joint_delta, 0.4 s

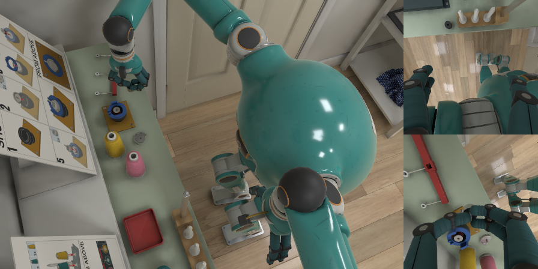R joints 112 92 -67 122 107 -92 -102, 427 -269 67, -5 2 -100, -94 34 6, 0, tips 0 -8 128, 12 7 130, -12 7 130. L joints 151 102 -56 141 -29 108 -5, 219 247 233, 0 0 -100, 0 -100 0, 126, tips 0 75 145, 12 -74 147, -12 -74 147. Torso joints 321. Base. Camera 462 362 989, -20 -41 -89, -96 26 9

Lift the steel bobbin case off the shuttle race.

R476517437525459572518500t500504497i500496498m500496498 L503497502497502503503500 T498 B500500500
